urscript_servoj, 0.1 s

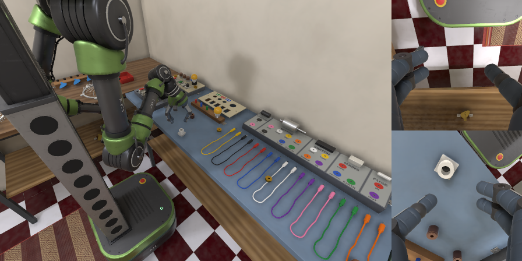R joints -34 -14 134 -38 -103 -121, 354 -113 880, -3 2 -100, -78 63 3, 48, tips 0 -33 145, 12 32 146, -12 32 146. L joints 0 -41 104 -5 -103 -6, 93 230 625, 0 0 -100, -99 12 0, 69, tips 0 44 145, 12 -42 147, -12 -42 147. Torso joints 600. Base. Camera -30 -709 1413, 48 58 -65, 77 -64 0
servoj([-0.6011, -0.2526, 2.3427, -0.6556, -1.7999, -2.1108]) # right
rq_move(158) # right
set_thumb([0.000, -0.033, 0.145]) # right
set_index([0.012, 0.032, 0.146]) # right
set_middle([-0.012, 0.032, 0.146]) # right
servoj([-0.0033, -0.7079, 1.8219, -0.0804, -1.7997, -0.1070]) # left
rq_move(115) # left
set_thumb([0.000, 0.044, 0.145]) # left
set_index([0.012, -0.042, 0.147]) # left
set_middle([-0.012, -0.042, 0.147]) # left
set_torso([0.600])
set_base([0.000, 0.000, 0.0000])

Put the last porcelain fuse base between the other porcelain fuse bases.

servoj([-0.5255, -0.3222, 2.3632, -0.6474, -1.7452, -2.1051]) # right
rq_move(157) # right
set_thumb([0.000, -0.034, 0.145]) # right
set_middle([-0.012, 0.033, 0.146]) # right
servoj([-0.0024, -0.7071, 1.8214, -0.0812, -1.8003, -0.1077]) # left
rq_move(113) # left
set_thumb([0.000, 0.045, 0.145]) # left
set_index([0.012, -0.043, 0.147]) # left
set_middle([-0.012, -0.043, 0.147]) # left
set_base([0.000, 0.000, 0.0001])
